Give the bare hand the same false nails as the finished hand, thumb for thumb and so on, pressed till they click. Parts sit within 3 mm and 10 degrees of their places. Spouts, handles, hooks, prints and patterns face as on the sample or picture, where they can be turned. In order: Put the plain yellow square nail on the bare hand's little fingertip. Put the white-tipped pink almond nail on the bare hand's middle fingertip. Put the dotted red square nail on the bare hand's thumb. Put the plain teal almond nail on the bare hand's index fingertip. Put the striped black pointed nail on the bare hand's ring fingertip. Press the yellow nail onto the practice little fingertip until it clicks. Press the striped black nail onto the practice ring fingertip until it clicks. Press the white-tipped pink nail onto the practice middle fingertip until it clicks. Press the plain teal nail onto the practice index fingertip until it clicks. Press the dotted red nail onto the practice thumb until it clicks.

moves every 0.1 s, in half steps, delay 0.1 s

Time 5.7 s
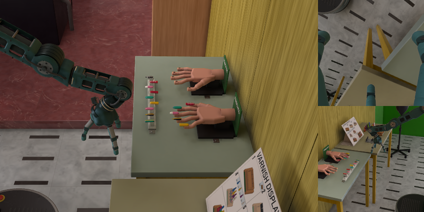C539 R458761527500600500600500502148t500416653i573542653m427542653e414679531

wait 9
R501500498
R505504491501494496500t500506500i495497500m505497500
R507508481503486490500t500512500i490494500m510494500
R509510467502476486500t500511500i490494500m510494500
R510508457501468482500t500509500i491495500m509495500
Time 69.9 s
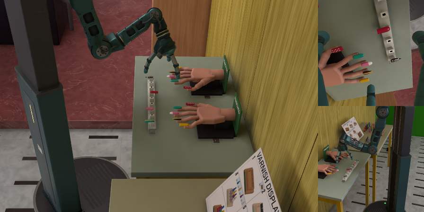C539 R514746626500600500430500572148t500415652i573542652m427542652e445714617

done
